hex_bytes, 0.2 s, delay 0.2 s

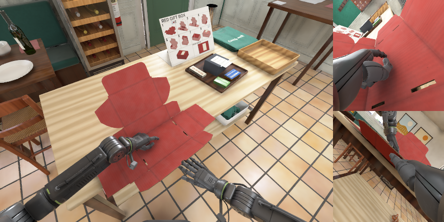R 100 656 190, -39 87 31, -67 -49 55, 22, tips 47 87 63, 22 118 85, 4 125 90, -15 120 84, -34 104 70. L -86 642 319, 14 98 11, -64 17 -75, 0, tips 28 -65 80, 23 -100 98, 4 -34 54, -9 -32 50, -18 -32 46. Base. Head 0 50. Camera 1419, 0 77 64, 100 0 0

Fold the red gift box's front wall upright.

800800800800800800B30800800800800800800800800800800800800800800800800800800800800800FFF80080080080281A807800800800800800800800800800800800800800800
